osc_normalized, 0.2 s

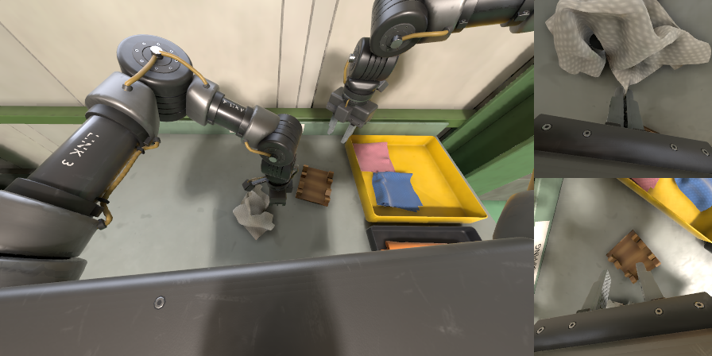R 501 -258 211, 0 0 -100, -79 -61 -1, 40. L 376 -60 47, 0 -1 -100, 100 -8 0, 2. Base. Head -5 58. Camera 119 -6 602, 53 -5 -85, -9 -100 0

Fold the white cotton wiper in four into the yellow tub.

[0.000, 0.000, 0.000, 0.000, 0.000, 0.000, 0.27, 0.016, 0.049, 0.186, -0.030, 0.000, -0.009, 0.99, 0.000, 0.000, 0.000, 0.000, 0.000]
